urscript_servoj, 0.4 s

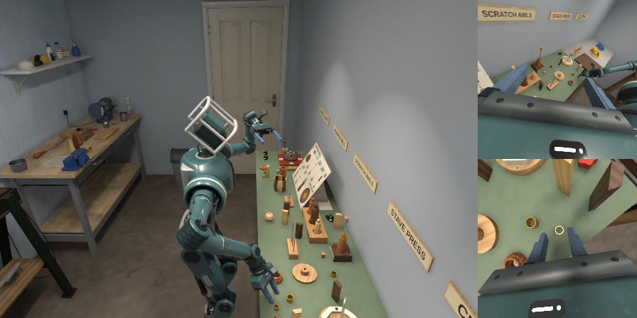R joints 2 105 -43 131 -147 46 97, 336 -452 65, 44 -24 -87, -48 -87 0, 39. L joints 61 53 -2 135 -80 81 27, 348 153 482, 53 -77 -35, -79 -60 12, 110. Torso joints 462. Base. Camera 254 -1254 1076, -5 89 -45, 100 4 -2
servoj([0.0392, 1.8333, -0.7561, 2.2777, -2.5652, 0.7982, 1.6994]) # right
rq_move(165) # right
servoj([1.0585, 0.9258, -0.0415, 2.3508, -1.3953, 1.4102, 0.4714]) # left
rq_move(0) # left
set_torso([0.462])
set_base([0.000, 0.000, 0.0000])

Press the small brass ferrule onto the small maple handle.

servoj([0.0345, 1.8158, -0.7651, 2.2610, -2.5758, 0.8036, 1.7041]) # right
servoj([1.0601, 0.9257, -0.0430, 2.3503, -1.3958, 1.4104, 0.4719]) # left
set_base([0.000, 0.000, -0.0001])
